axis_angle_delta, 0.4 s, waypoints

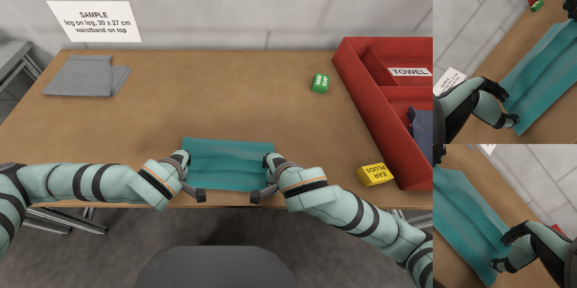R 363 -139 854, 5 0 -100, 100 -2 5, 37, tips 13 15 104, 18 64 106, 4 64 105. L 372 86 853, 6 0 -100, -100 7 -6, 37, tips 13 -15 104, 18 -64 106, 4 -64 105. Base. Head 0 49. Camera 141 0 1342, 55 0 -84, 0 -100 0

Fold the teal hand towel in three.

right position: -1.2 0.0 -2.5; rotation: 0.01 -0.41 -0.91 1.1; gripper: 3.7; thumb: 0.0 0.0 0.0; index: 0.0 0.0 0.0; middle: 0.0 0.0 0.0
left position: -0.9 -0.2 -2.3; rotation: 0.01 -1.00 0.00 0.5; gripper: 3.7; thumb: 0.0 0.0 0.0; index: 0.0 0.0 0.0; middle: 0.0 0.0 0.0
base: 0.0 0.0 0.0
head: 0.1 -0.1
